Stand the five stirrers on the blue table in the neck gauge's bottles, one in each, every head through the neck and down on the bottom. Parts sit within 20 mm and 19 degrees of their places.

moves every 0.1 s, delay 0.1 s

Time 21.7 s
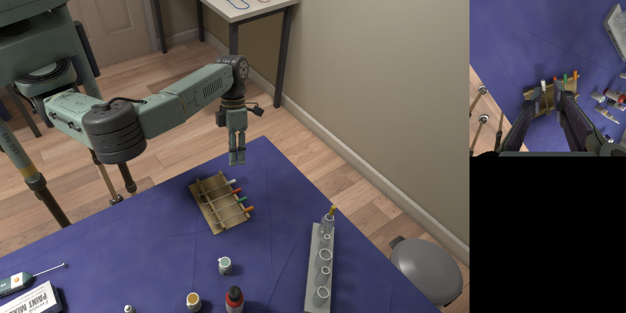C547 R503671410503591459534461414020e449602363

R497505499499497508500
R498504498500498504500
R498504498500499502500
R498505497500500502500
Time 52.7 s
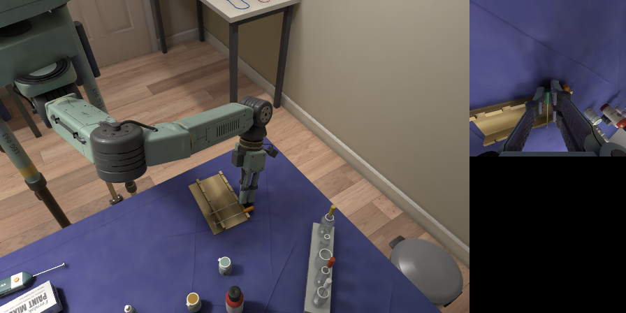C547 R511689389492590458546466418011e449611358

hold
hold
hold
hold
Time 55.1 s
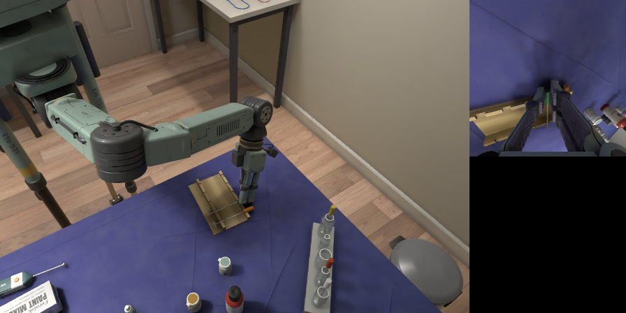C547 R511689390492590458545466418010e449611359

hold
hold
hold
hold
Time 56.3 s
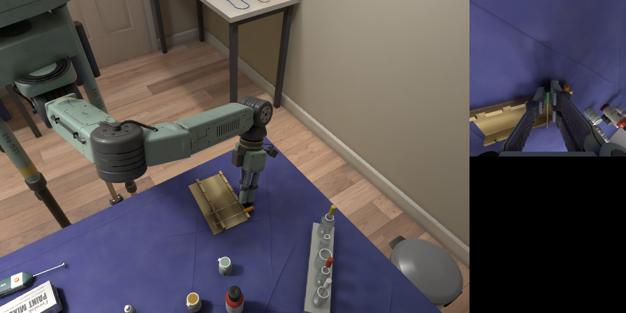C547 R511689390492590458545466418010e449611359

R504481497501502497500
R511477491502506492500
R518478486503510487500
R525478480503511484500
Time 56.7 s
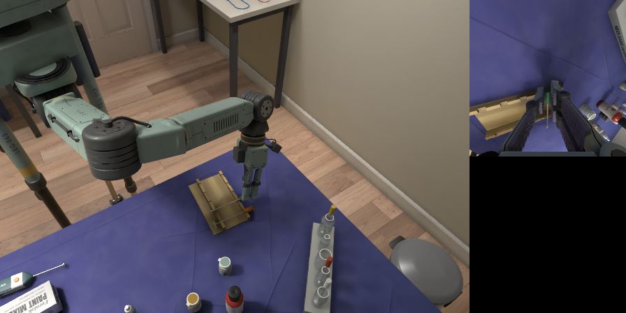C547 R514682387496592460538464415010e447608357

R530476476503511484500
R534475473503511484500
R536474472503512484500
R538472470503512484500
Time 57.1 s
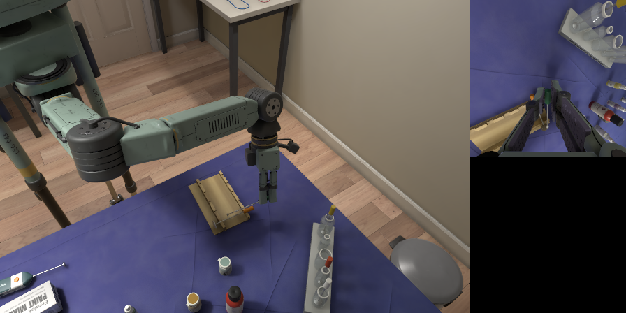C547 R524673379508593464519463409010e443606355

R538473469503511484500
R539473468503510484500
R540474469503510485500
R540473469503511484500
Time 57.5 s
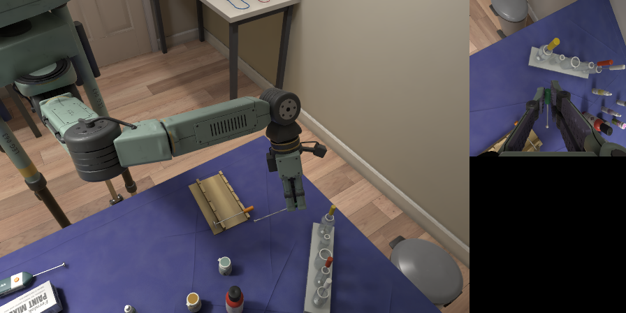C547 R542660365525591466493467406010e442605354

R540474469502511484500
R538475470502511484500
R537476471503511484500
R534478474503511483500
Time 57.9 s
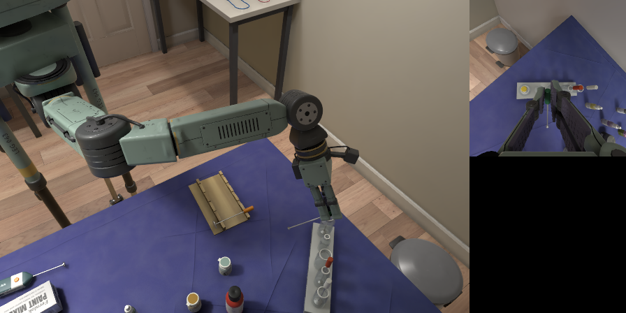C547 R556651354536586465474473407010e446606357

R530480476502512483500
R525484481502512483500
R520488485503511484500
R514493490503509486500
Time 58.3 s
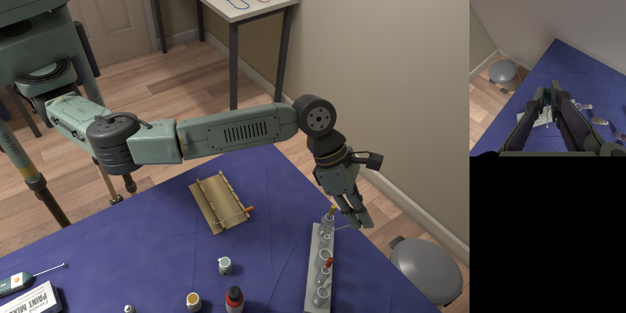C547 R570642343550577461452487413010e449607360

R508496495502508488500
R503500499501506492500
R501502500501504495500
R500504499
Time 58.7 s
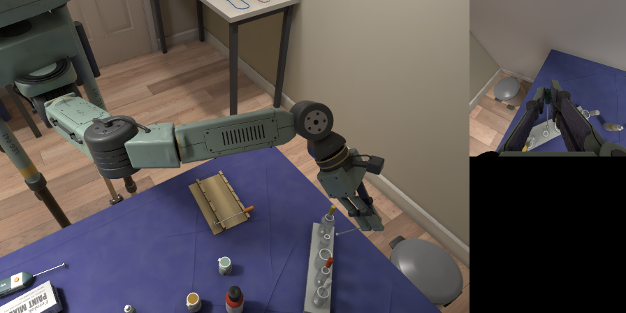C547 R573641341557571458443497418010e448608359

R500505500500501498500
R500505500
R500505501
R499505500
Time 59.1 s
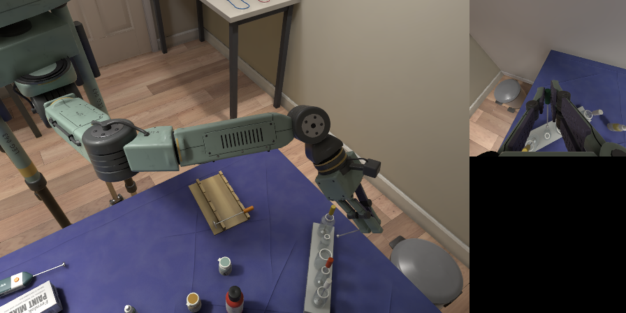C547 R573643341558569457441499419010e448609358

R500504500
R500503500
hold
hold
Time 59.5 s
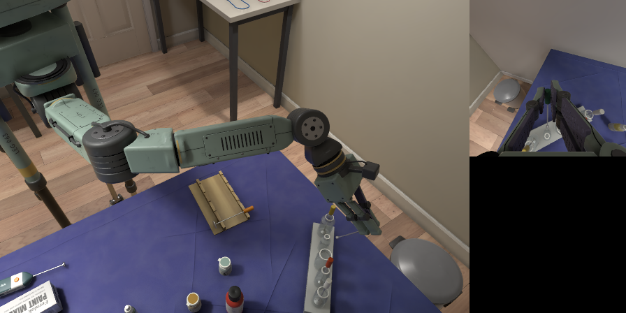C547 R573644341558569457441499419010e448610357

hold
hold
hold
hold
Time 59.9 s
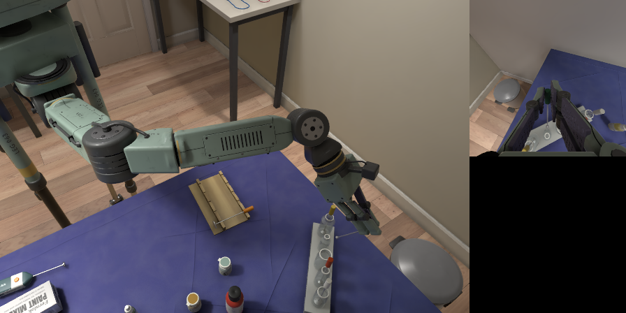C547 R573644341558569457441499419010e448610357

R497500502501500500500
R494500504
R491502506
R490505507
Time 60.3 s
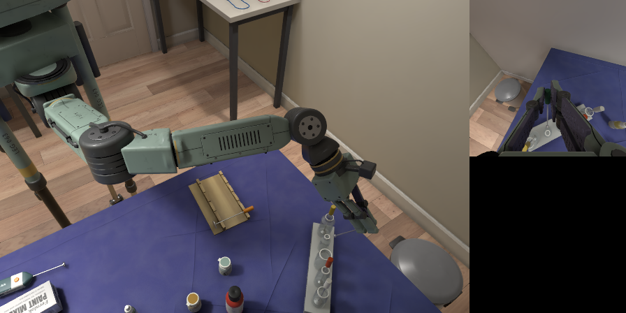C547 R572644342558570458441500419010e446609357

R492508506
R495508503
R499508501
R500508501
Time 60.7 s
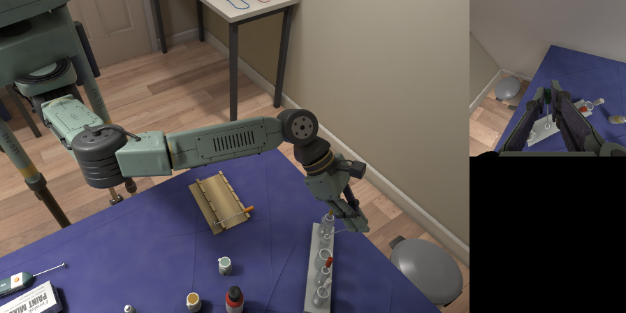C547 R568647344558569458441500419010e444609354

R500507501
R500506500
R500504500
R500503500
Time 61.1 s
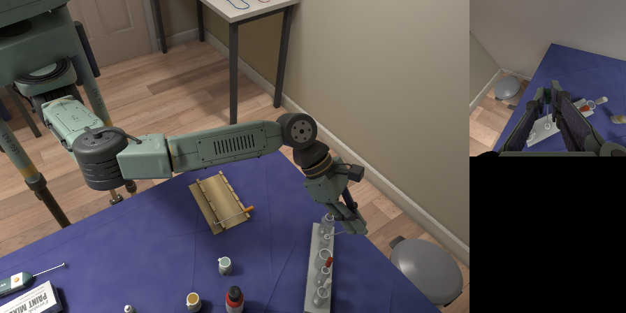C547 R568650344558570458441500419010e444610354

R500502500
hold
hold
hold
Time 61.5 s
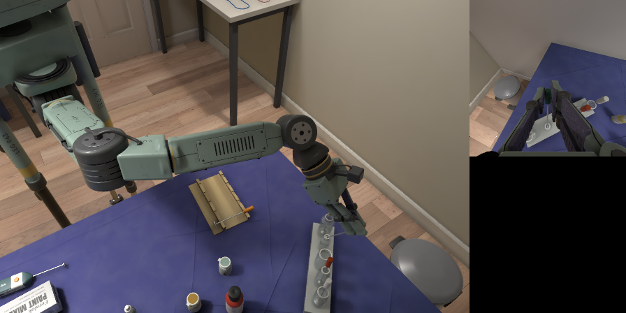C547 R568651344558570458441500419010e444611354

hold
hold
hold
R496498503497501496500
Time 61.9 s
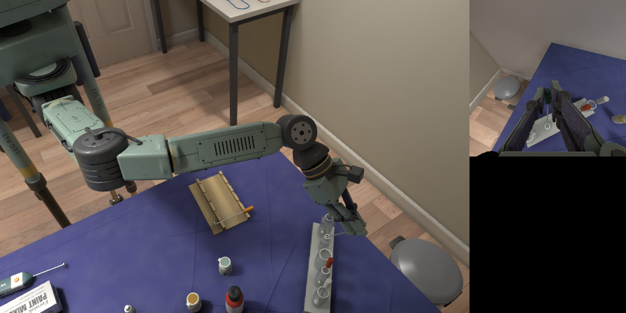C547 R568651344558570458441500419010e444611354

R492497506493501491500
R487498509490500487500
R485501510489500485500
R484506511488500484500
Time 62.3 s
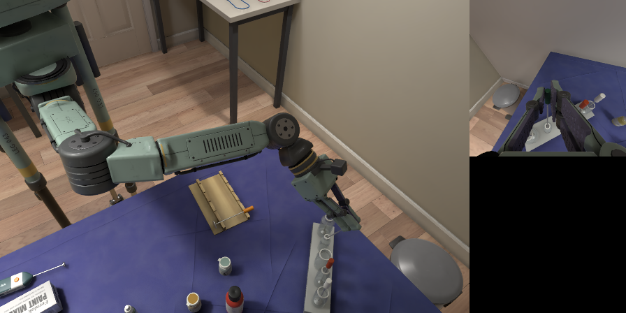C547 R565650347566556451441500420010e439610350

R484510513488500484500
R486514511489500486500
R488517510491500488500
R493518505495500492500
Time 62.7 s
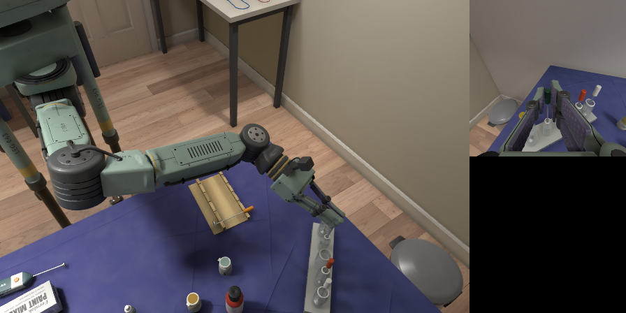C547 R559653351575535444441500419010e433614346

R497518503
R500514500
R501510500500500501510
R501505500
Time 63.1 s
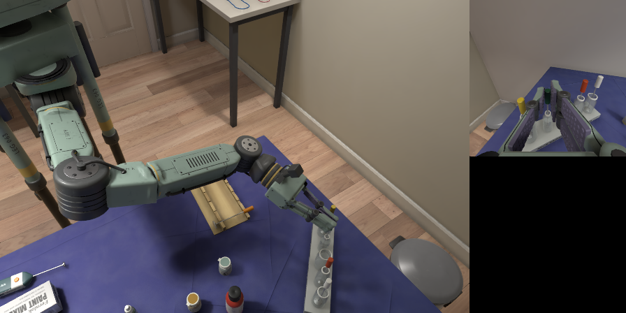C547 R557661353577527443441501420010e433621344

R500502500
hold
hold
hold
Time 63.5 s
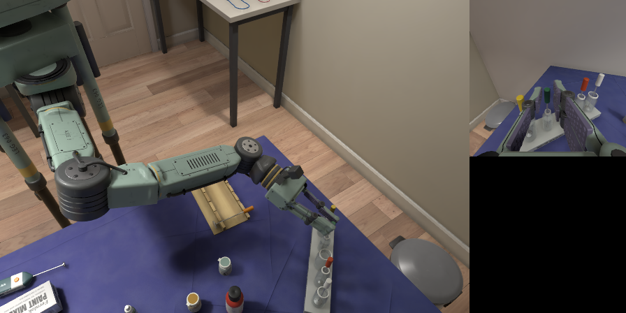C547 R557662353577528443441500419020e434621344

hold
hold
hold
hold
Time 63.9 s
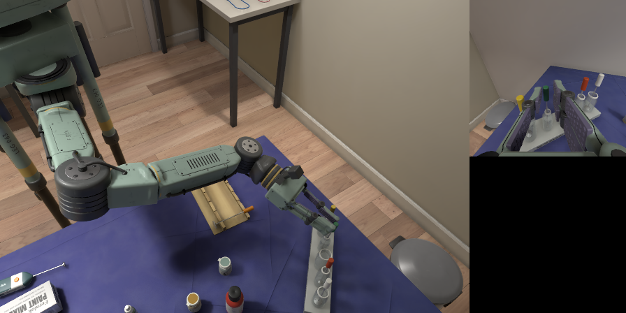C547 R557662353577528443441500419020e434621344

hold
hold
hold
R495494504499499502500
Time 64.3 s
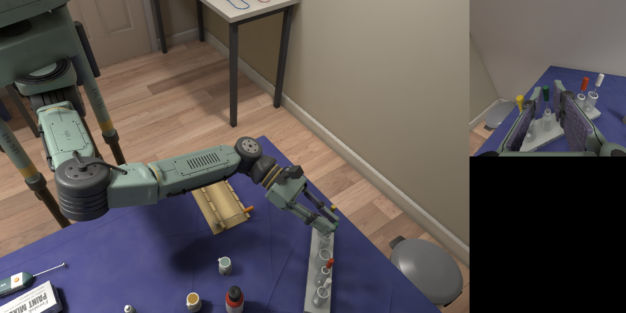C547 R557662353577528443441500419020e434621344

R490489509499498505500
R486489512499495510500
R484495513499493515500
R483499513498493518500e491468503
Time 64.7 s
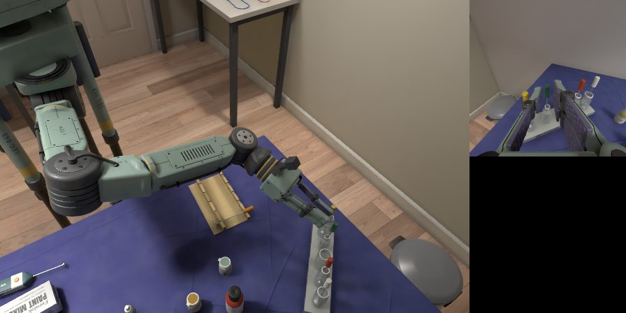C547 R553658356577534446445493417020e431616344

R483501516498493519500
R481502517498492520500e493476504
R479504517499492520500e493491500
R479505517498493519500e495498498
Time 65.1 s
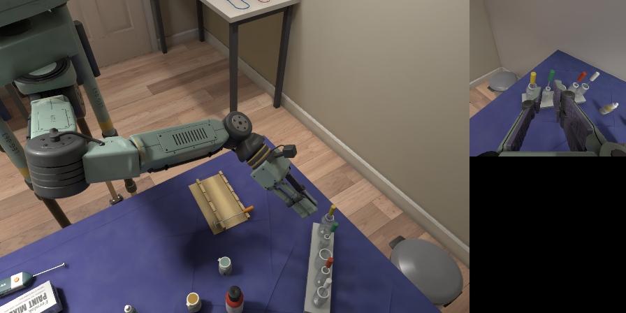C547 R545659363571553453458477412020e428605345

R479506519498493519500e499504498
R477507520498492519500e499499500
R477508519499492519500e500495502
R477508520498492519500e505501502
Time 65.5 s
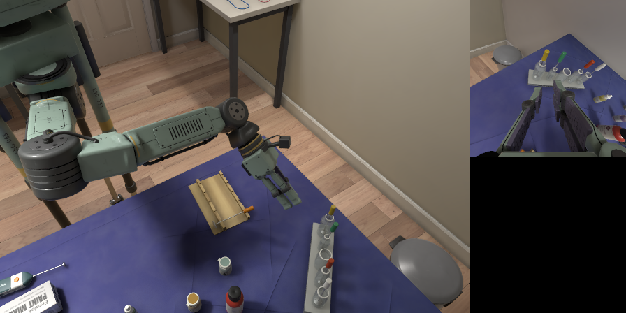C547 R537661369561567457473467410020e426605344

R478508520498493519500e508505502
R478509519498493519500
R478509517498493519500
R480509516498493519500
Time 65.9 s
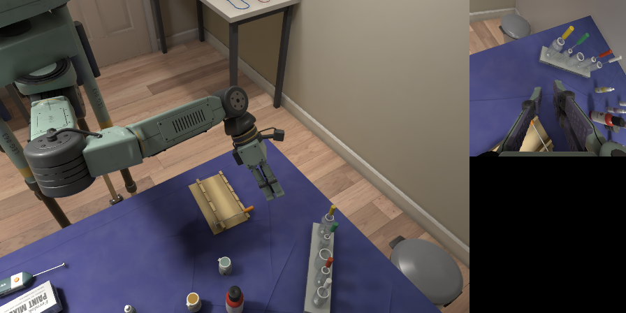C547 R527664378544581461495459409020e429605346

R480509516498492519500
R482509514499492519500
R484509513499493519500
R487509511498493519500
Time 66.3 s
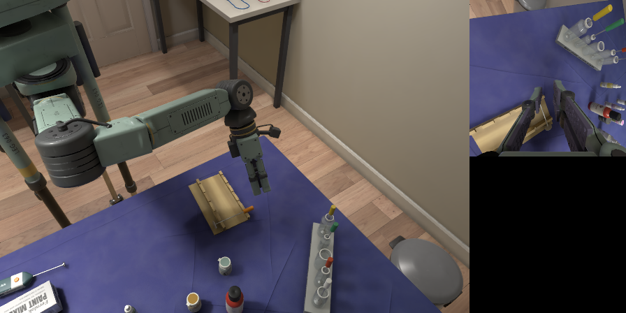C547 R520668383528588463514458410020e433602349

R489508509498492519500
R491507505498493518500
R493507503498494516500
R496506501499495511500
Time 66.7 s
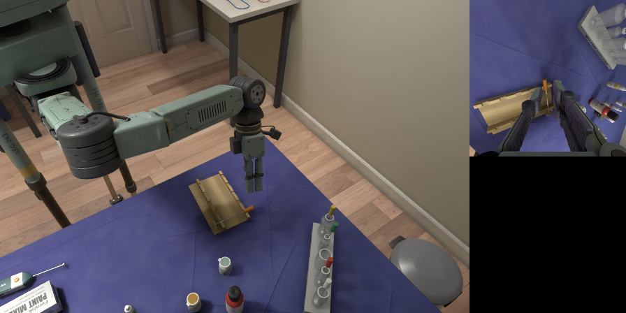C547 R514671387506592462536462415020e440602354

R498505499500497508500
R499505497
R499505498499499502500
R498504498499499501500
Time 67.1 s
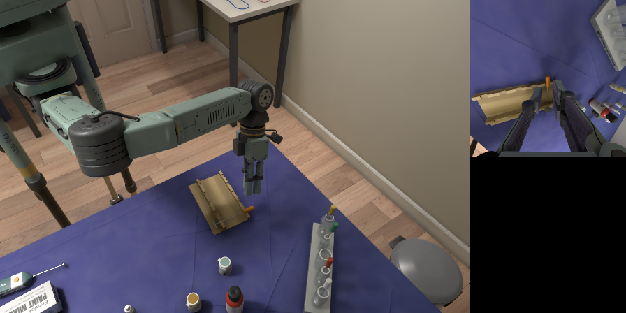C547 R514674387498592461543466416020e443604356

R498503498
R499504497
R499504497
hold
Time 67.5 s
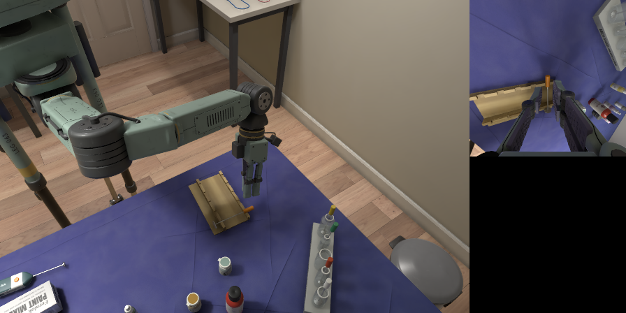C547 R513675386498592461544465417020e443604356

hold
hold
R501505499
R502512497500499501500
R503519494
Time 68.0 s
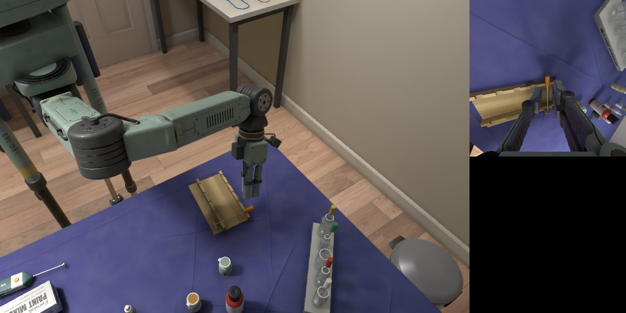C547 R513676385498592461544465417020e443605355

R504523493500499500500
R503523493
R503519494
R502513496
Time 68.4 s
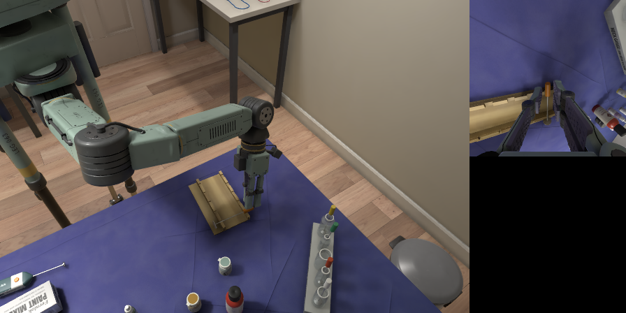C547 R514685383498592460545466418020e444609355

R501507497
hold
R500501500
R500500500500500500480
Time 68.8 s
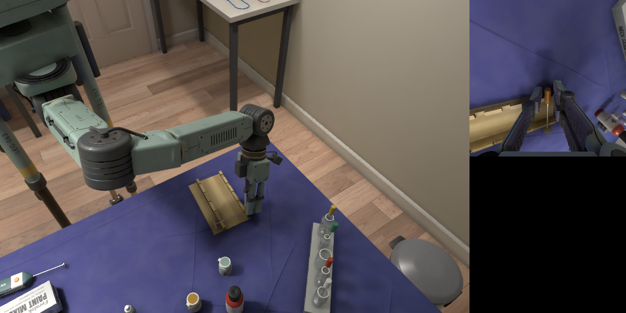C547 R515688381498592460545465418020e445611354

hold
hold
hold
hold
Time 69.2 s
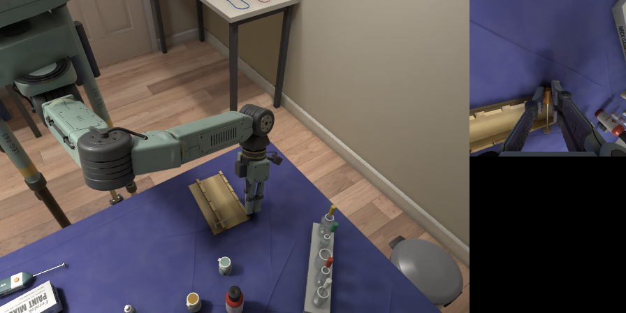C547 R515688381498592460545465418011e445611354

hold
hold
hold
hold
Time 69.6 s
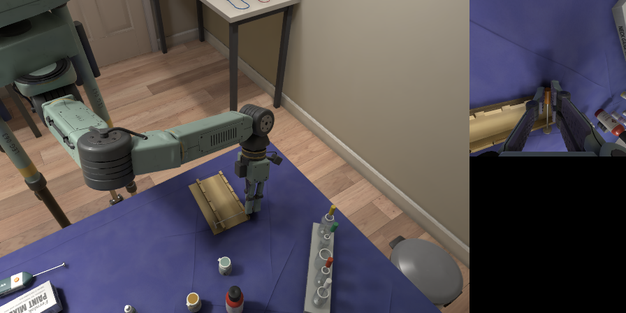C547 R515688381498592460545465418010e445611354

hold
R501491501501501499500
R503482501501503497500
R508478498501507492500
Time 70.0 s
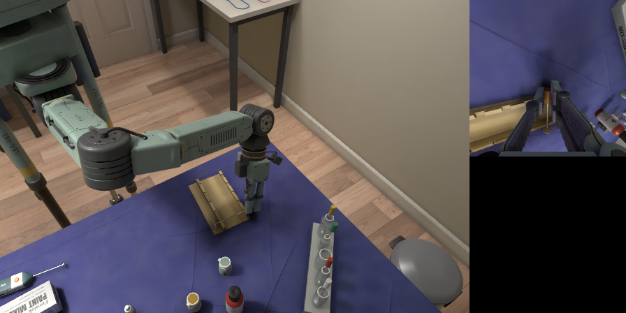C547 R515687382498592461544466417010e444611354

R514481494501511487500
R519481490502513485500
R522480486502514484500
R524478482502513484500
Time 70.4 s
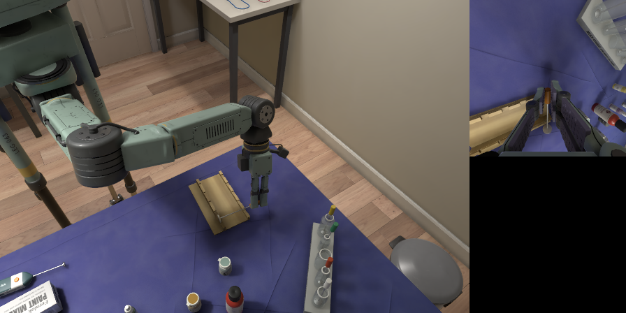C547 R519680380505592462530462413010e441607353

R526478479501513485500
R528477476501513485500
R530476474501513484500
R530475471502513484500
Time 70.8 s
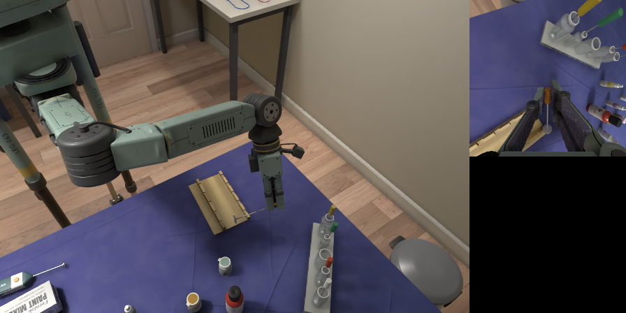C547 R529671373518591462505461408010e439606352

R530475469502513484500
R531475468501513484500
R531475467501513484500
R531476467501513484500
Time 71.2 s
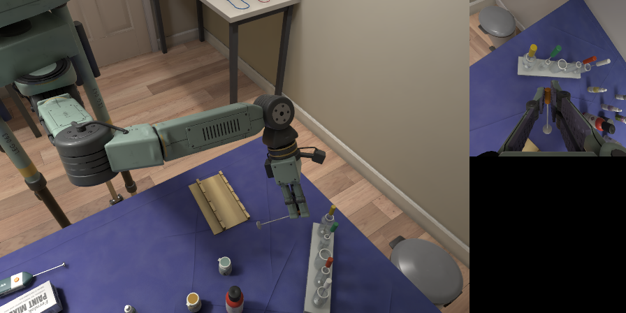C547 R543660359532586460476467409010e439605352

R531477465502514484500
R529479466501513484500
R527480467501513484500
R525482468501513484500
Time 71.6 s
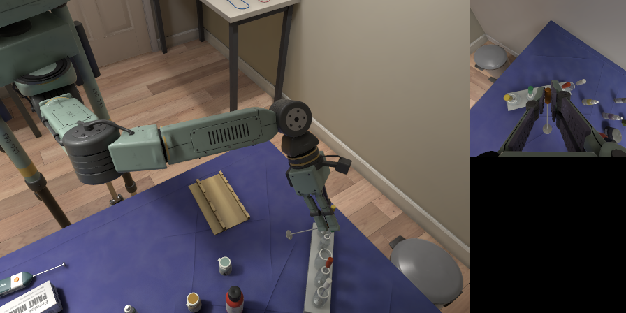C547 R554651347540580456455476414010e442606354

R524485469501513484500
R521489471501513485500
R517493475501512486500
R512498483501508489500
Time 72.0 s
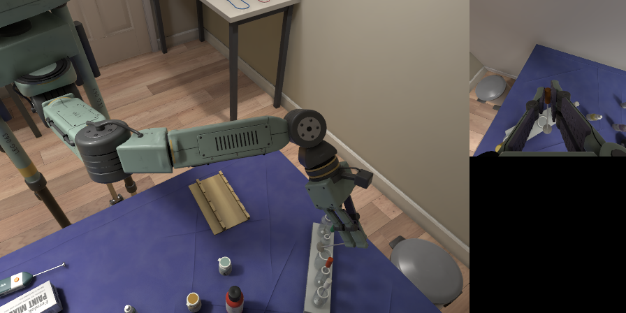C547 R564644334548572450436489424010e446608356

R507502490500505493500
R503504495
R501505498500501499500
R501505500
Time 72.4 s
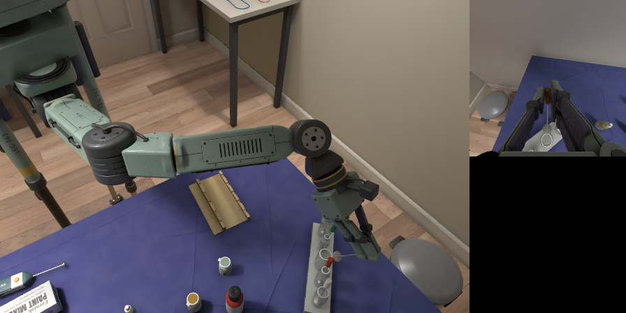C547 R569644327551566445427499431010e447610357

R500504500
R500502501
hold
hold
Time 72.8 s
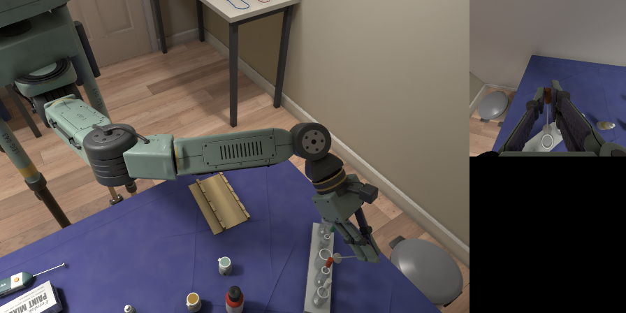C547 R569645327551566445427500432010e447611357

hold
R497501503
R494501506500501499500
R490502509
R489503511500500500500
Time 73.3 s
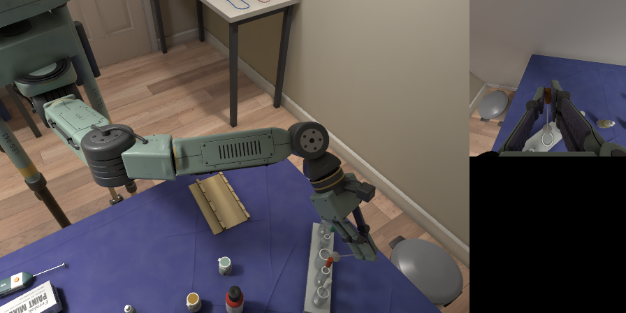C547 R568645328551565445427500432010e446611356

R492505509
R495506505
R498509502
R499510501
